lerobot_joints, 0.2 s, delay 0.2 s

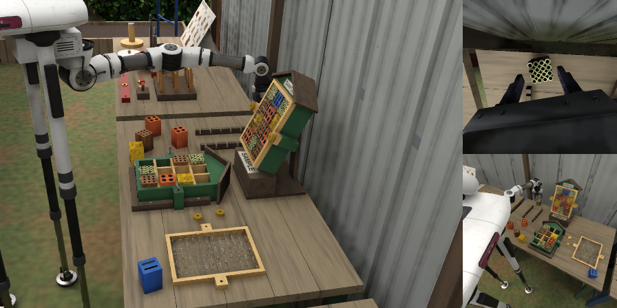R joints -5 93 101 40 85 75 -30, 963 -175 864, 19 -1 -98, -8 -100 0, 67. Torso joints 618. Base. Camera -198 -1605 1730, 49 71 -51, 84 -54 6
{"j1.pos": -5.2, "j2.pos": 92.7, "j3.pos": 101.4, "j4.pos": 39.6, "j5.pos": 85.2, "j6.pos": 75.3, "j7.pos": -30.2, "grip.pos": 61, "t1.pos": 618.2, "forward.pos": 0.0, "left.pos": 0.0, "turn_left.pos": 0.0}

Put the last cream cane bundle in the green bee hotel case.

{"j1.pos": -4.8, "j2.pos": 90.6, "j3.pos": 102.1, "j4.pos": 39.1, "j5.pos": 86.0, "j6.pos": 73.3, "j7.pos": -30.4, "grip.pos": 61, "t1.pos": 618.3, "forward.pos": 0.1, "left.pos": 0.0, "turn_left.pos": 0.0}
